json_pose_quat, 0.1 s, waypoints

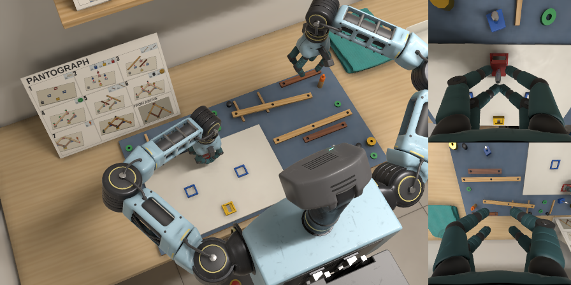R 490 -227 1123, 0 0 -100, 0 100 0, 32, tips 19 -24 131, 19 24 131, -19 24 131, -19 -24 131. L 446 104 881, 0 0 -100, 0 -100 0, 19, tips 19 16 130, 19 -19 131, -19 -5 130, -19 6 130. Base. Camera -139 309 2242, 41 -16 -90, -39 -92 -1
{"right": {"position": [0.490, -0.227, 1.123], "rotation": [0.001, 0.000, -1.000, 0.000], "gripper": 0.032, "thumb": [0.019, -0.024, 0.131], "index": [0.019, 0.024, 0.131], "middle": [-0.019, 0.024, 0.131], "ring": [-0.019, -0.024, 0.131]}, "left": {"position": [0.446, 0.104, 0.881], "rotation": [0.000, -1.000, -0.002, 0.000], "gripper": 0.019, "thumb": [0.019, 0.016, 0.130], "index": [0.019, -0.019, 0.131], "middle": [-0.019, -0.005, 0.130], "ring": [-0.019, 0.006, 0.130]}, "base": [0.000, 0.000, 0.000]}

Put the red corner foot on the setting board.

{"left": {"position": [0.448, 0.104, 0.865], "rotation": [-0.001, -1.000, -0.002, -0.003], "gripper": 0.004, "thumb": [0.019, 0.005, 0.127], "index": [0.019, -0.002, 0.125], "middle": [-0.019, 0.008, 0.123], "ring": [-0.019, -0.007, 0.123]}}
